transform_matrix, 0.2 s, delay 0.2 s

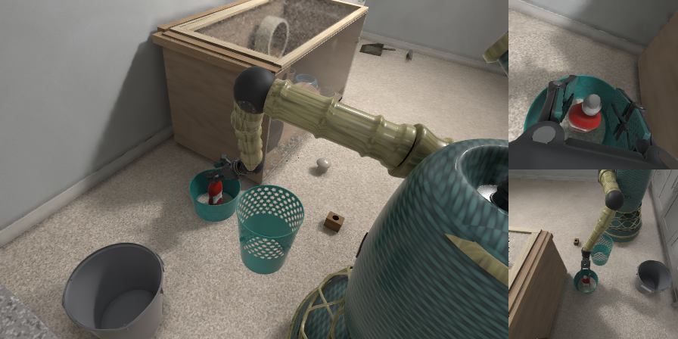R 858 -301 220, 79 6 -61, 7 -100 -1, 62. Camera 225 480 1161, 36 -65 -67, -84 -54 7
matrix: 0.606 0.070 0.792 0.858 0.038 -0.998 0.060 -0.301 0.795 -0.006 -0.607 0.220; gripper: 0.062

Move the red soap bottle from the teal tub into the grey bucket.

matrix: 0.605 0.070 0.793 0.866 0.039 -0.998 0.058 -0.301 0.795 -0.004 -0.606 0.215
